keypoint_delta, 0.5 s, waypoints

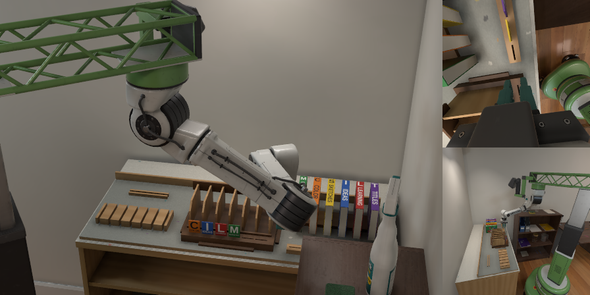R 176 1148 1620, 0 100 0, -18 0 -98, 17. Base. Camera 1260, 0 48 88, 100 0 0

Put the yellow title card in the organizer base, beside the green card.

R587527481500500500499500500 B500500500
